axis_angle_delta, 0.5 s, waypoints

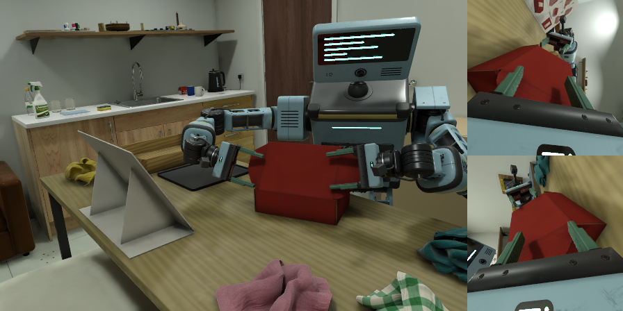R 558 -272 129, 2 97 -25, 32 -25 -91, 82. L 583 -40 150, -12 -97 -21, -38 -15 91, 78. Base. Camera 1561 57 475, -90 -35 -27, -35 93 -6

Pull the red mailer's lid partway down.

right position: 0.1 0.1 0.0; rotation: -0.13 0.64 0.76 0.2
left position: -0.2 0.0 -1.6; rotation: 0.81 0.54 -0.22 2.9; gripper: 8.2
base: 0.0 0.0 0.0
